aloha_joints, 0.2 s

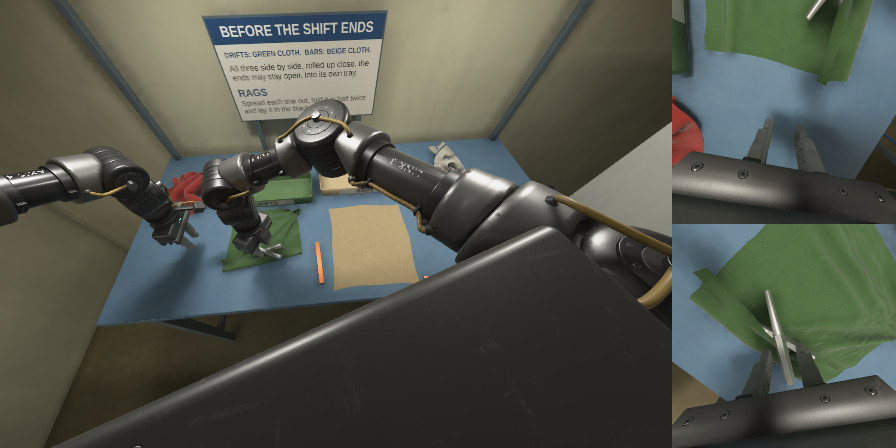R joints 83 -13 -113 68 -68 1 126, 491 59 44, 0 -1 -100, 72 -69 1, 32. L joints 92 23 -122 79 -60 7 40, 584 248 72, 0 0 -100, -95 30 0, 30. Torso joints 837. Base. Head -23 57. Camera 115 -27 670, 50 -21 -84, -39 -92 0
[1.608, 0.407, -2.131, 1.385, -1.039, 0.126, 0.697, 0.28, 1.447, -0.225, -1.965, 1.186, -1.194, 0.022, 2.202, 0.30, 0.837, 0.000, 0.000, 0.000, -0.401, 1.001]

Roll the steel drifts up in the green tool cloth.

[1.608, 0.407, -2.131, 1.384, -1.039, 0.127, 0.696, 0.28, 1.425, -0.231, -1.977, 1.162, -1.180, 0.013, 2.189, 0.28, 0.837, 0.000, 0.000, 0.000, -0.399, 1.001]
